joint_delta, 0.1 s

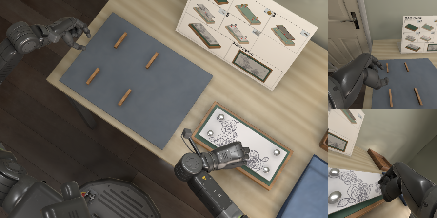R joints 65 42 -84 117 0 -109 101, 515 -248 95, 41 -31 -86, 67 -53 51, 0, tips 21 44 80, 17 46 124, 6 43 75, -10 40 66, -22 39 59. L joints 26 60 -1 106 71 -71 45, 506 358 192, 16 -55 -82, -96 -27 0, 17, tips 15 -25 125, 15 -69 125, 6 -43 74, -10 -40 66, -21 -39 59. Torso joints 269. Base. Camera 165 -166 1498, 22 14 -97, 57 -82 1

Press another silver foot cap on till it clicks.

R497550518488517506512500t501501500i500502500m500500501r500500500l500499500 L501500500500500499501500t500500500i500500500m500500499r500501500l500500500 B500500500
